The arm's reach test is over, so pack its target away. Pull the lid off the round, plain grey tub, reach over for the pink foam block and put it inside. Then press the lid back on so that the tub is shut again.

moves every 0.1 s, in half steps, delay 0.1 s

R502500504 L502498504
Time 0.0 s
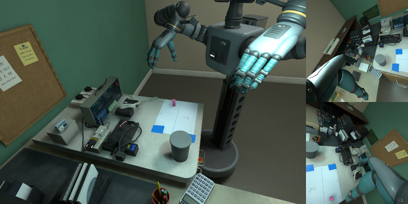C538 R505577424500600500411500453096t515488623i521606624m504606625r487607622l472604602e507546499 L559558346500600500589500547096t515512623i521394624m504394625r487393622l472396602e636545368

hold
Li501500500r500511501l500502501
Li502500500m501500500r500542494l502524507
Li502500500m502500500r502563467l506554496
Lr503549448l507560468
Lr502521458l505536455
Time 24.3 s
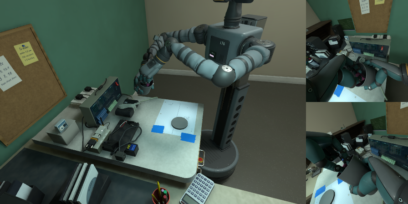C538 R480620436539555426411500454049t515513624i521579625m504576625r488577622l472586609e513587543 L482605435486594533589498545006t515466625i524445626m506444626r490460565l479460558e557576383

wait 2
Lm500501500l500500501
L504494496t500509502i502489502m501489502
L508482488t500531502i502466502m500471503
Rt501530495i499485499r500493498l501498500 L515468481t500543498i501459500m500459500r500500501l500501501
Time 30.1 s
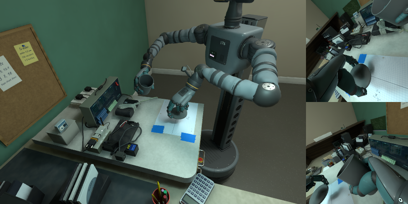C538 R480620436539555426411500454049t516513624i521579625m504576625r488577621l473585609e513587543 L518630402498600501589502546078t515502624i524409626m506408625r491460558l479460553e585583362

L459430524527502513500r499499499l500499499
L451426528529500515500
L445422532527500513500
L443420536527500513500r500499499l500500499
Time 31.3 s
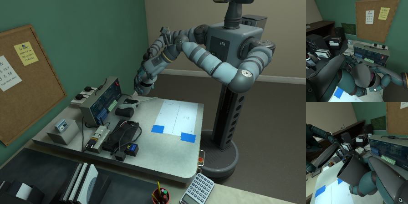C538 R480620437539555426411500454049t516513624i521579625m504576625r488577621l472585608e513587543 L485593426476585548589499546078t515502624i524409626m506408625r490458556l478458551e567576372

L502506504
hold
hold
hold
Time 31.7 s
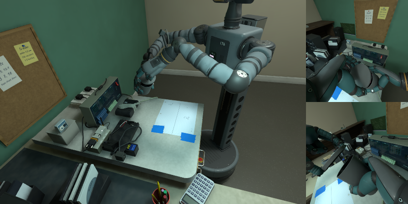C538 R480620436539555426411500454049t516513624i521579625m504576625r488577621l472585608e513587543 L484595428476584548589500546078t515502624i524409626m506408625r490458556l478458551e565577374

L500516506506500502500
L496530512510500504500
L493532514508500502500
L495524514
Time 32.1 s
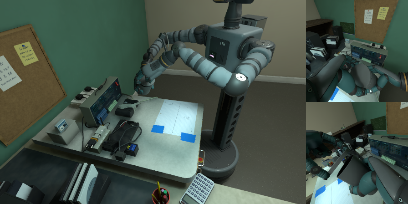C538 R480620437539555426411500454049t516513624i521579625m504576625r488577621l472585608e513587543 L483599430474582551589499546078t515502624i524409626m506408625r490458556l478458551e566580374

L498518512
L500514508
L502510504
hold
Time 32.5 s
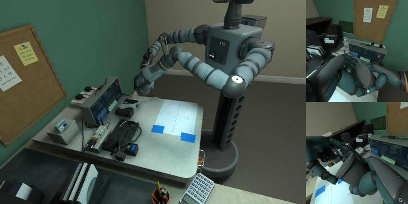C538 R480620437539555426411500454049t516513624i521579625m504576625r488577621l472585608e513587543 L481603433474581552589499546078t515502624i524409626m506408625r490458556l478458551e564583375

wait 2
L502500500t500491501i500504500m500504500
Lt500499500i500501500m500501500
L504498498t500501500i500499500m500499500
Lt500501500i500498500m500498500
L504498498t500502500i500498500m500498500
L504494498t500502500i500497500m500497500
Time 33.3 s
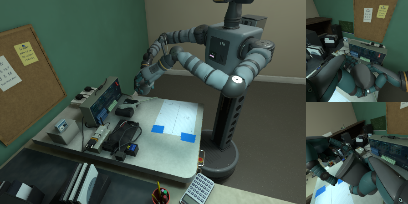C538 R480619436539554426411500454049t515513624i521579625m504576625r488577621l472585608e513587543 L481603433474582552589499546082t515504624i524407625m506407625r490458556l478458551e564583375

L508484492496502498500t500507499i500493500m500490500r500500503l500501503
L512476488492502496500t500505500i499495501r500501503e498470498
L510482492i499496500r500502507l501502506
Li500497499r500501505l500501503
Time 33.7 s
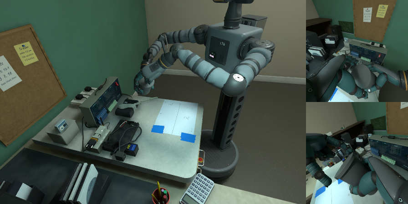C538 R480619436539554426411500454049t515513624i521579625m504576625r488577621l472585608e513587543 L482600431476583550589498545096t515511623i524400626m506398626r490458558l478459553e565580375

Lr500500504l500500503
L502498498r500500502l500500502
Lt500495501i500504500m500503500r500500503l501501503
Lt500489501i500510501m500508500
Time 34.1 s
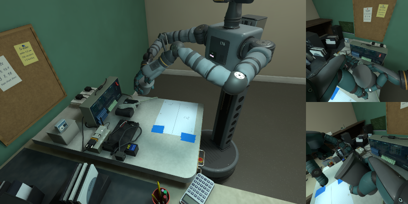C538 R480620436539555426411500454049t515513624i521579625m504576625r488577621l472585608e513587543 L483600431477584549589498545096t515510624i524397625m506396625r490459564l478460557e565579374

L504498498t500486501i500513501m500512500
Lt500489500i500512500m500512500
Lt500490500i500510500m500512500
Lt500498500i500500499m500502500
